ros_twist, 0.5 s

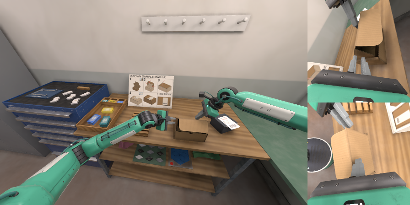R 646 -181 164, 16 42 -89, 98 1 18, 0. L 630 -37 131, 55 -70 -46, -64 -1 -76, 14. Base. Camera 144 12 593, 82 13 -56, 15 -99 0

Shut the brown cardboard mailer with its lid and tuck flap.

right_twist: {linear: {x: 0.001, y: 0.002, z: 0.000}, angular: {x: 0.00, y: 0.00, z: 0.00}}
right_gripper: {position: 0.000}
left_twist: {linear: {x: -0.104, y: -0.075, z: 0.067}, angular: {x: 0.00, y: 0.00, z: 0.00}}
left_gripper: {position: 0.000}
cmd_vel: {linear: {x: 0.000, y: 0.000}, angular: {z: 0.000}}
